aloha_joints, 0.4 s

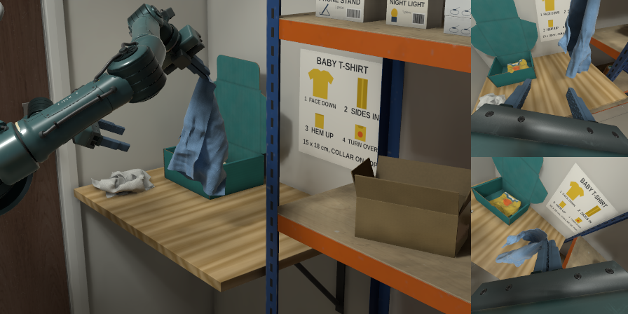R joints 118 16 -96 75 -106 69 -172, 645 -31 422, 77 9 -63, 56 -58 60, 2. L joints 27 24 -25 133 11 -83 11, 506 135 246, 89 -21 -41, -34 -90 -27, 70. Torso joints 387. Base. Camera -292 -1390 754, 57 76 -31, 80 -61 -1
[0.477, 0.411, -0.438, 2.330, 0.200, -1.456, 0.185, 0.64, 2.053, 0.275, -1.673, 1.307, -1.856, 1.201, -3.010, 0.01, 0.387, 0.000, 0.000, 0.000]

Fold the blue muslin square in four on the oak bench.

[0.345, 0.316, -0.425, 2.308, 0.128, -1.285, 0.318, 0.64, 2.049, 0.182, -1.654, 1.153, -1.860, 1.176, -2.994, 0.00, 0.387, 0.000, 0.000, 0.000]
